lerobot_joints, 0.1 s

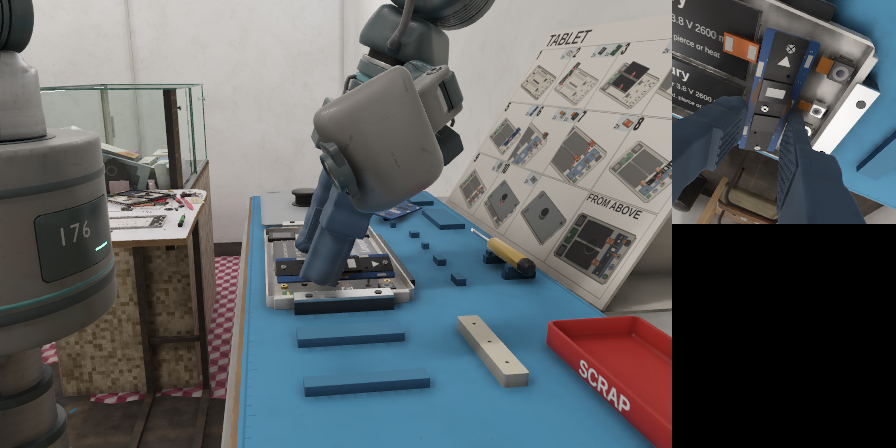R joints 18 53 79 -7 68 141, 563 -209 45, -37 0 -93, 38 -91 -15, 29. Torso joints 246. Base. Camera 675 -641 203, -21 94 -26, 98 22 0
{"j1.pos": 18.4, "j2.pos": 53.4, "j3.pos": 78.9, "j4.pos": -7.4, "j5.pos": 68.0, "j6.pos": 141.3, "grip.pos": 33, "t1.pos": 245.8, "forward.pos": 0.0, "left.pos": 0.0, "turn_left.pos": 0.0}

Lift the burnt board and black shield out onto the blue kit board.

{"j1.pos": 17.9, "j2.pos": 52.3, "j3.pos": 80.1, "j4.pos": -8.7, "j5.pos": 66.9, "j6.pos": 143.2, "grip.pos": 25, "t1.pos": 245.9, "forward.pos": -0.1, "left.pos": 0.0, "turn_left.pos": 0.0}
